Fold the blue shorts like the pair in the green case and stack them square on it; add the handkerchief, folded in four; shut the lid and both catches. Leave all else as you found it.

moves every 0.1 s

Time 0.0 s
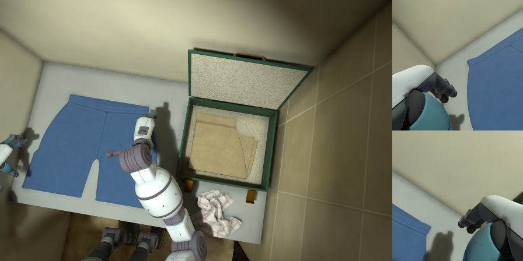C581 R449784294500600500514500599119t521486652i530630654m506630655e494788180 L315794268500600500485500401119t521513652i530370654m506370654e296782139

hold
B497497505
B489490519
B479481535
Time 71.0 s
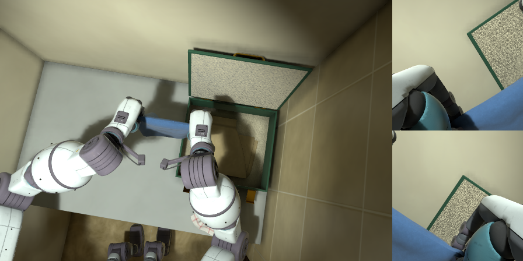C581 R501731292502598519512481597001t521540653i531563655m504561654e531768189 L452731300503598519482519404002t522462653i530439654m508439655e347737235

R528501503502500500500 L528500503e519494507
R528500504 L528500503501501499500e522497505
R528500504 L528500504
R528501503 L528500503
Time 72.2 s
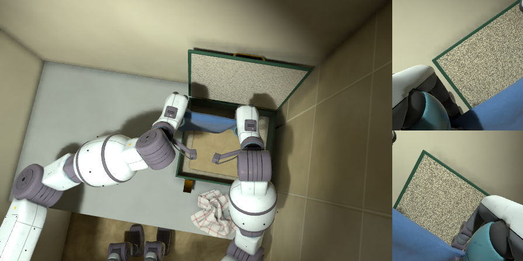C581 R537733297502598520512480597001t521540653i531563655m504561654e544764180 L488732305504598520481520404002t522462653i530439654m508439655e375728241

R508499500 L508499500e503492503
hold
hold
R499500500
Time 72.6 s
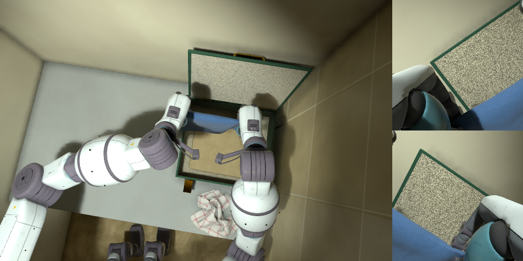C581 R538733297502598520512479597001t521540653i531563655m504561654e545764180 L489732305504598520481521404002t522462653i530439654m508439655e376726242

hold
hold
hold
hold
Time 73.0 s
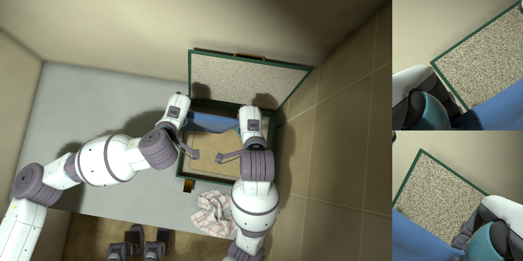C581 R539733297502598520512479597001t521540653i531563655m504561654e545764180 L489732305504598520481521404002t522462653i530439654m508439655e376726242

Re489507506
Re476513513
Re470515517
Re469513517
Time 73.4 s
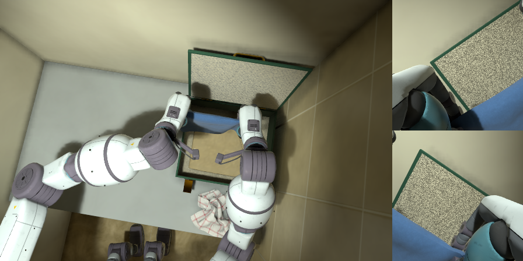C581 R539733297502598521512479597001t521540653i531563655m504561654e536768184 L489732305504598520481521404002t522462653i530439654m508439655e376726242

Re469511517
Re469509518 L500499500
Re469508517
Re476506514
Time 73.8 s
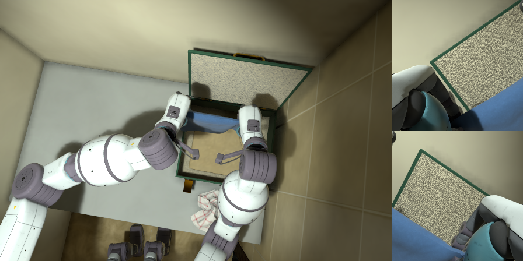C581 R538733297502598521512479597001t521540653i531563655m504561654e523772191 L489732305504598520481521404002t522462653i530439654m508439655e376726242

hold
hold
hold
hold
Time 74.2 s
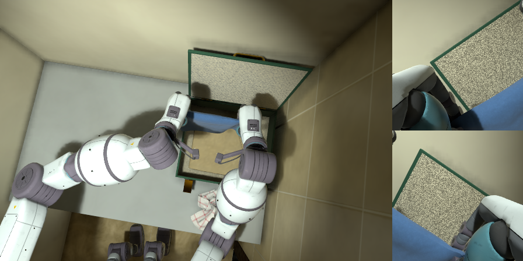C581 R538732298502598521512479597001t521540653i531563655m504561654e520773193 L489732305504598520481521404002t522462653i530439654m508439655e376726242

hold
hold
R500500500
hold
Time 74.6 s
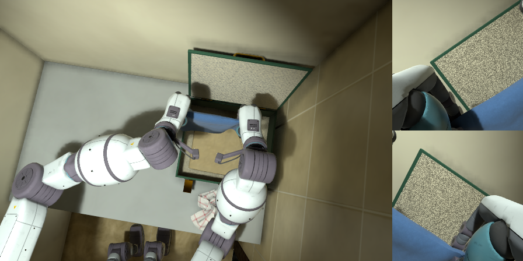C581 R538733298502598521512479597001t521540653i531563655m504561654e520773193 L489732305504598520481521404002t522462653i530439654m508439655e376726242

hold
R504500500 L504500500e501494502
R507500500 L507500500e503488504
R512499501 L512499501e505482506
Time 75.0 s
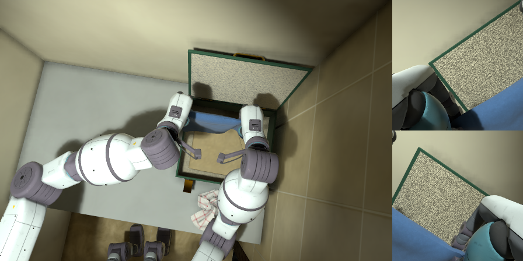C581 R540733298502598521512479597001t521540653i531563655m504561654e521772193 L491732305504598520481521404002t522462653i530439654m508439655e376724243

R516500501499500500500 L515500501499500500500e507478508
R517501501 L517500502e508475508
R517501501 L517501502e509475507
R517500502 L517501502499500500500e509475506
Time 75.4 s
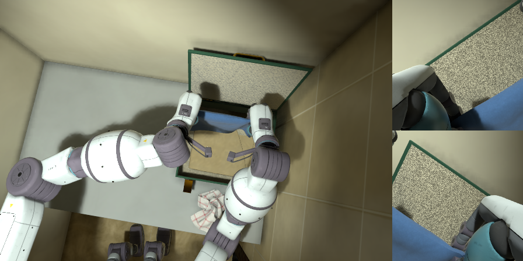C581 R548733298502598520512480597001t521540653i531563655m504561654e524771193 L498733306504598520481520404002t522462653i530439654m508439655e380714246

R517501502499500500500 L516501502e510476506
R516503502 L516502503e510476505
R516503503 L516503504499500500500e511476504
R514505506499500500500 L514504505e511477503
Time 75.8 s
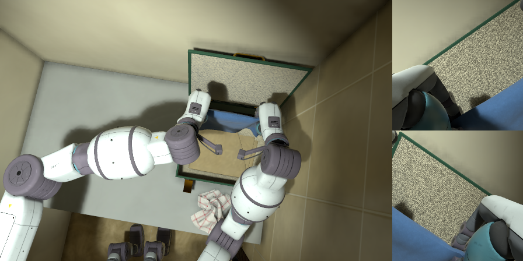C581 R555734300502598518511482598001t521540653i531563655m504561654e527769193 L505735307503598518481518403002t522462653i530439654m508439655e385703248

R511507507498500500500 L511507507498500500500e509479502
R507510508498500500500 L507510509497500500500e506481502
R504513509498500500500 L504512509e504483502
R502515508498500500500 L502514508498500500500e503487501
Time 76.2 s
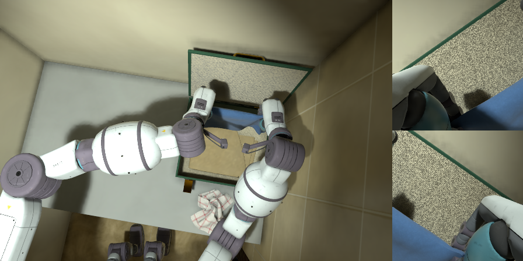C581 R558740303502599515511485598001t521540653i531563655m504561654e528768194 L508740311502599515482515403002t522462653i530440654m508439655e388695249

R501514507498500500500 L501513508498500500500e503494500
R501514506498500500500 L501513507498500500500e504502499
R502516507498500500500 L501516506498500500500e504507498
R502515507498500500500 L502515506498500500500e505507498
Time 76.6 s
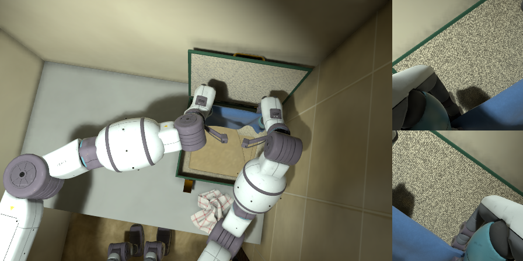C581 R558746306501599512511488599001t521540653i531562655m504560654e528768194 L508746314502599512482512402002t522462653i530440654m508439655e390695249

R502514507498500500500 L501514507498500500500e505506498
R501516507498500500500 L501515507497500500500
R501515507498500500500 L501514508498500500500
R501514507498500500500 L501514508498500500500
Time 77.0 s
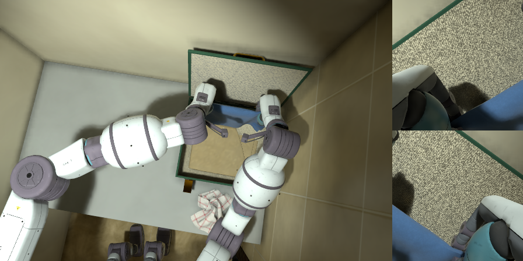C581 R559753309501600508511492599001t521540653i531562655m504560654e527768194 L509753317501600508482508402002t522462653i530440654m508439655e393698248

R501514507498500500500 L500515506498500500500
R501512505498500500500 L501512505498500500500
R501508504498500500500 L501508504
L500503502
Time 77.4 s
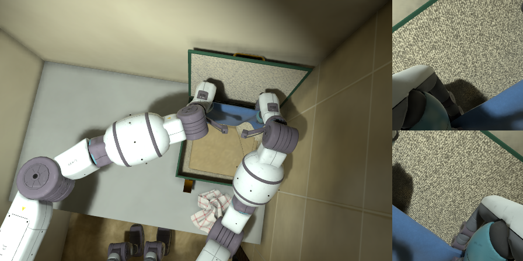C581 R559758311501600505511495599001t521540653i531562655m504560654e527768195 L509757319501600505482506402002t521462653i530440654m508439655e395701247

L499501500500500500500
hold
hold
hold
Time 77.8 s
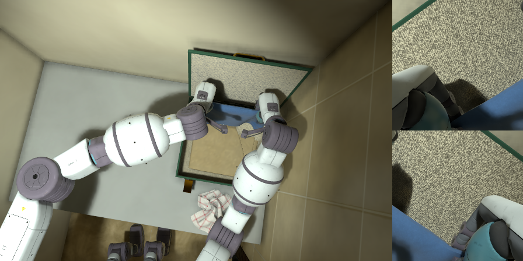C581 R559757311501600505511495599001t522540653i531562655m504560654e527768195 L509758319501600505482506402002t522462653i530440654m508439655e395701247

R500500500
hold
L499499500
hold
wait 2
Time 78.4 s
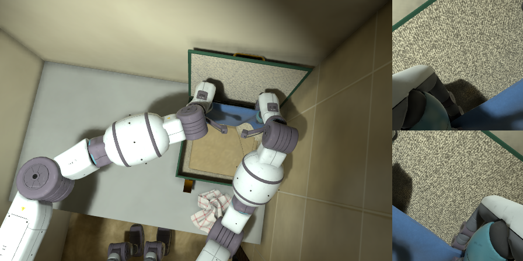C581 R559757311501600505511495599001t522540653i531562655m504560654e527768195 L509757319501600505482506402002t522462653i530440654m508439655e395701247

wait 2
R500502499 L500502499
R500504498 L499504498
R499507497 L499507496
R499508496 L499508496
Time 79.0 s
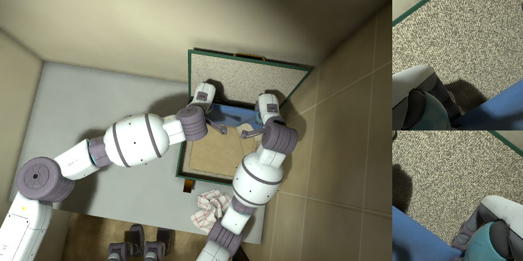C581 R559759311501600505511495599001t522540653i531562655m504560654e526769194 L509759318501600505482506402002t522462653i530440654m508439655e395702247

R499509495 L500509495
R499509494500500501500 L500509494
R499508494 L500508494500501501500e499501500
R500508494 L499508494e499500500
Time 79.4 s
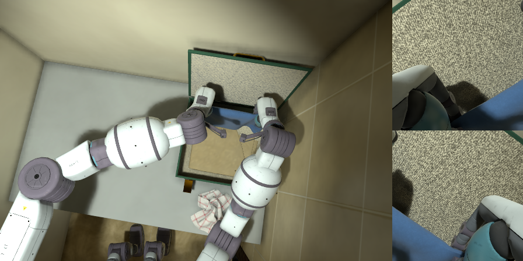C581 R558763308500600506511495599001t521540653i531562655m504560654e526771191 L509763316501600505481505402002t521462653i530440654m508439655e394704246

R499508494 L499507493
R499508493 L498508492
R498507492 L498507492499500500500
R499506492e495507494 L498507492
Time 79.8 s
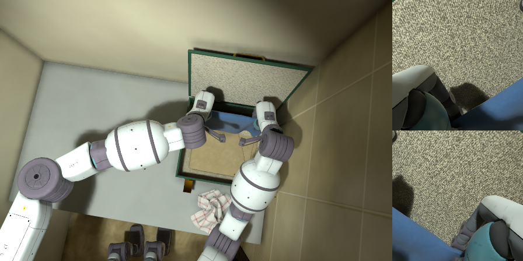C581 R558767305500600505511495599001t521540653i531562655m504560654e525774187 L508767313501600505481505402002t522462653i530440654m508439655e393706246

R499507492e495506494 L498507492
R499508492 L498508492
R499506493 L499506493
R499507493 L499508494
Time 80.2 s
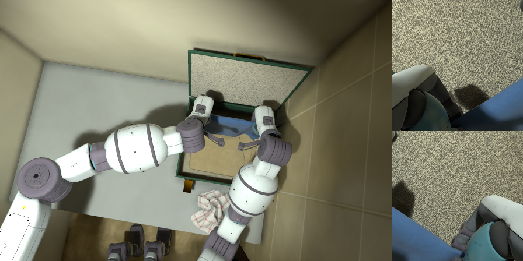C581 R558770302500600506511494599001t521540653i531562655m504560654e523776184 L508770310501600505481505402002t522462653i530440654m508439655e391708246

R499509494 L499509495
R499509496 L500509497501500500500
R500511498501500500500 L500510498502500500500
R500511499502500499500 L500511498502500499500
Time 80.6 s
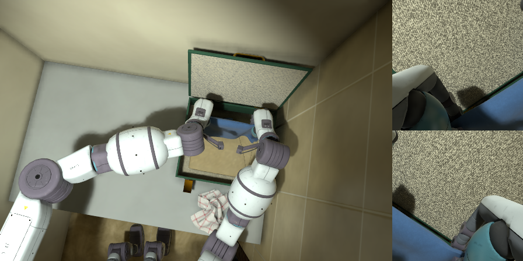C581 R557774300500600506511494599001t521540653i531562655m504560654e522778181 L507774308501600506481506402002t522462653i530440654m508439655e391710246

R500508499 L500508498502500499500
R500505499501500500500 L499505499
L499502500
R500502499501500500500
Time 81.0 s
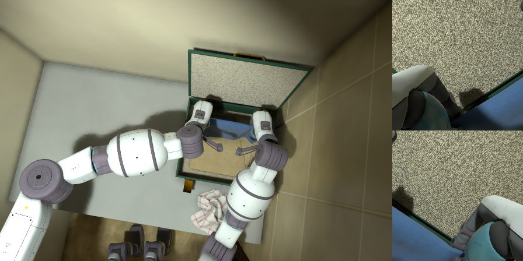C581 R557777300501600508511492599001t522540653i531562655m504560654e521780179 L507777308502600508481508402002t522462653i530440654m508439655e390712245

R500500500
hold
hold
hold
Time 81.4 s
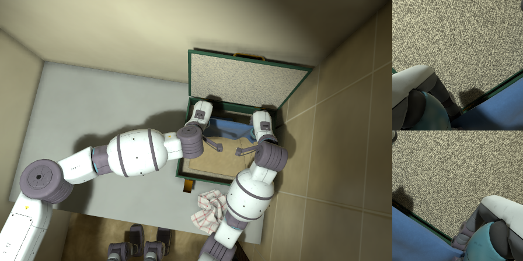C581 R557777300501600509511491599001t521540653i531562655m504560654e521780178 L507777308502600508481508402002t522462653i530440654m508439655e390712245

hold
R500499499
hold
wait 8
R500498501 L500498501501500500500e501495501
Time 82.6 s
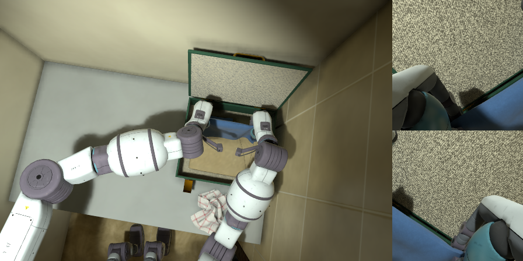C581 R557777300501600509511491599001t521540653i531562655m504560654e521780178 L507777308502600508481508402002t522462653i530440654m508439655e390712245

R500495502501500500500 L501495502502500500500e501494502
R501492503502500500500 L501492503502500500500
R501492504502501500500 L501492504502500499500
R501491506503501499500 L501491506503500499500
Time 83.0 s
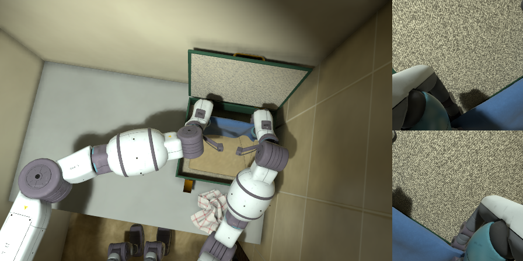C581 R558773302501599511512489599001t521540653i531562655m504560654e521780179 L508773310502599511481512402002t521462653i530440654m508439655e390710246

R501492507504500499500 L501492507504500499500
R501496508504500499500 L501496508505500499500
R502498509504500499500 L502497509505500499500
R502500510504500499500 L502499510504500500500
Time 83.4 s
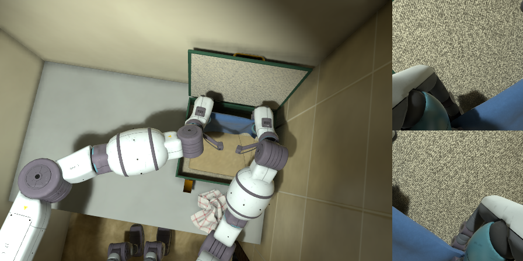C581 R558772306502599517512483598001t521540653i531562655m504561654e520779180 L508772314503598518482518403002t521462653i530439654m508439655e390710246

R502501510504500500500 L501501510504500500500
R502503510505500500500 L501503509505500499500
R501504508505500499500 L501505508505500498500e501510497
R500507505504500499500 L500508505504500499500e501515495
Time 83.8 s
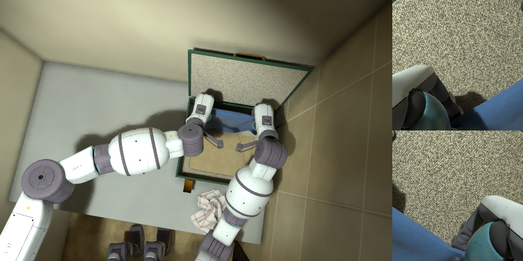C581 R559773310503597523512477597001t521540653i531563655m504561654e518780181 L509773318504597524482524405002t521462653i530439654m508439655e391711245

R500509502503500500500 L500510503e501516495
R500509501502500500500 L500509501502500500500
R500507500 L500507500
hold
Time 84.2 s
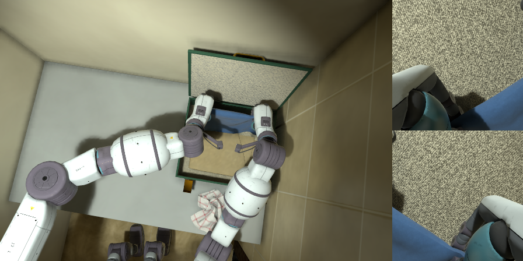C581 R559777311503597525512474596001t521540653i531563655m504561654e517781179 L509777318504596526482526405002t521462653i530439654m508439655e392716244

hold
hold
R500500500
hold
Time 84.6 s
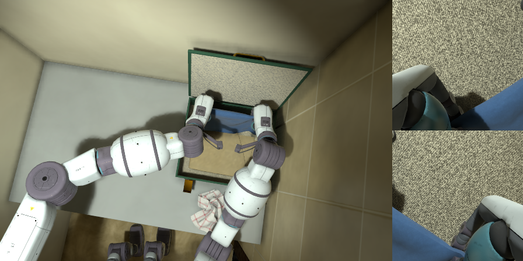C581 R559777310503597525512474596001t521540653i531563655m504561654e517782179 L509777318504596526482526405002t521462653i530439654m508439655e392716243

hold
hold
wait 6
R500498500 L500497500
R500495500 L500495500
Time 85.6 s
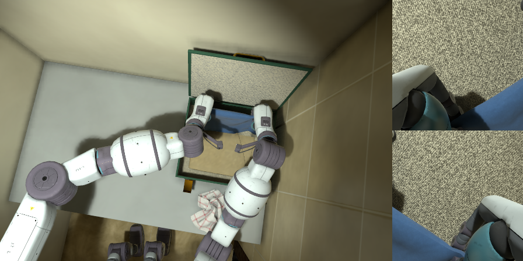C581 R559776311503597525512474596001t521540653i531563655m504561654e517781179 L509776318504596526482526405002t521462653i530439654m508439655e392716244

R501491501 L500492501
R501489502 L500490502500500499500
R501489502 L500489502
R500489502 L500489502
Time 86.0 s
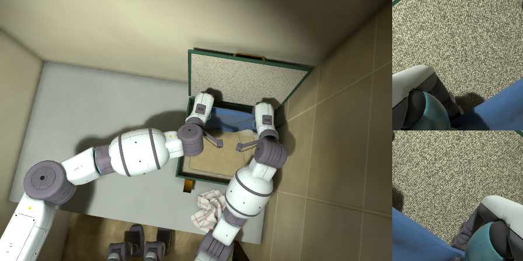C581 R559772311503597525512474596001t522540653i531563655m504561654e518780181 L509772319505596526482526405002t521462653i530439654m508439655e391715244

R500489503 L500489503
R501489504501500500500 L500488504
R501490505e499497507 L500490505
R501491505501500499500e499497507 L501491505
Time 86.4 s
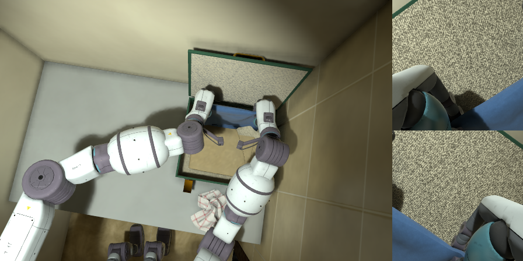C581 R559768313503596526512474596001t522540653i531563655m504561654e519779183 L509768321505596526482526405002t521462653i530439654m508439655e391713245

R501491506502500499500e500497507 L501492506501500499500
R501492507 L501492507502500499500
R501495507502500500500 L500495508
R502497507 L501497507502500500500
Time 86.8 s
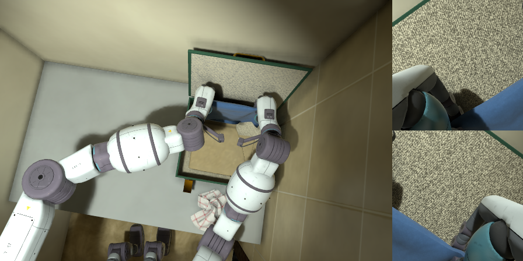C581 R560765316504596529511471595001t522540653i531563655m504561654e519777186 L510765324506596528482528406002t521462653i530439654m508439655e392711245

R501504504 L501503505e503498499
R500508502 L500508502e502501499
R500511500 L500510501e501503499
R500511500 L499511499
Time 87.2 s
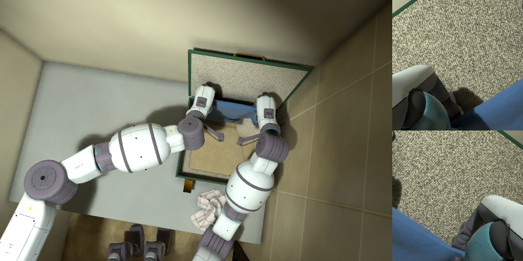C581 R560769317504596529512471595001t522540653i531563655m504561654e518778186 L510769325506596528482529406002t521462653i530439654m508439655e393712245

R500510498499500500500 L500510498499500500500
R500508497498500500500 L500508497497500500500
R500509495497500500500 L499509495497500501500
R499509494497500501500 L499509494497500501500
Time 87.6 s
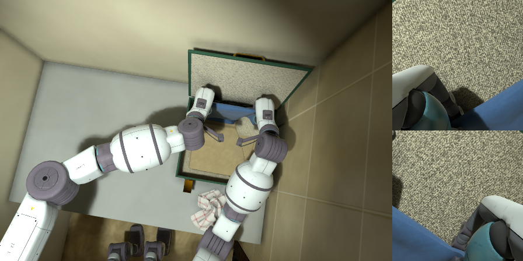C581 R560773316504597526512474596001t522540653i531563655m504561654e518778184 L510773323505597525482526405002t521462653i530439654m508439655e394714244

R499508493 L499509493
R499507494498500500500 L499507493498500500500
R499506495 L499506494
R499504496499500500500 L499504497499500500500
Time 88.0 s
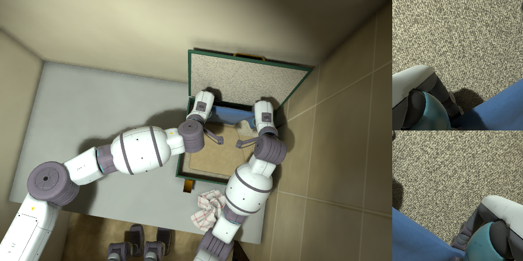C581 R559776313503597523512476596001t522540653i531563655m504561654e518779182 L510776321505597523482523404002t521462653i530439654m508439655e393716243

L499503498
hold
hold
hold
